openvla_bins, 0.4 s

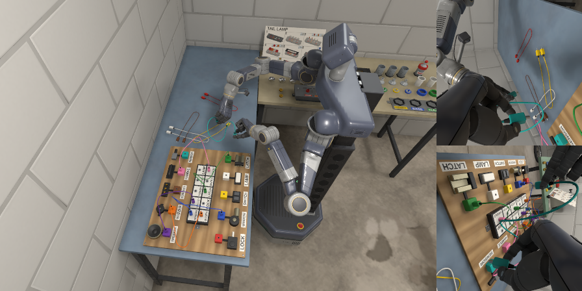R 0 -133 1471, -56 50 66, 17 85 -50, 2, tips 16 34 124, 16 57 125, 7 45 62, -10 43 56, -22 41 51. L 86 -56 1356, -74 32 60, -16 78 -61, 3, tips 15 -33 124, 16 -56 126, 7 -45 63, -10 -43 56, -22 -41 51. Base. Camera 1289, 0 -61 -79

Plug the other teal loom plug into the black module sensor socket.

126 135 133 134 123 128 0 127 120 131 126 136 132 128 128 128 128 128 128 128 128 128 128 128 128 128 128 128 0 128 128 128 128 128 128 128 128 128 128 128 128 128 128 128 128 128 128
